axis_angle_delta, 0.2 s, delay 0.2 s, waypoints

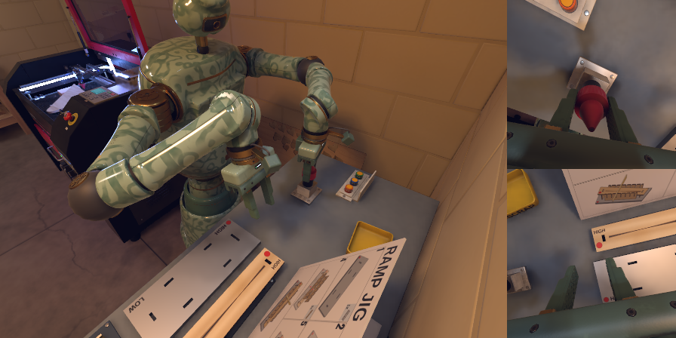R 487 -325 168, 27 -6 -96, -19 -98 0, 40. L 514 -83 89, -1 0 -100, 3 -100 0, 40. Base. Camera 666 -639 576, -41 65 -64, 86 50 -4

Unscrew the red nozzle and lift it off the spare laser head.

right position: 0.0 0.0 0.0
left position: 0.0 0.0 0.0; rotation: 0.00 0.00 1.00 33.7; gripper: 3.0
base: 0.0 0.0 0.0
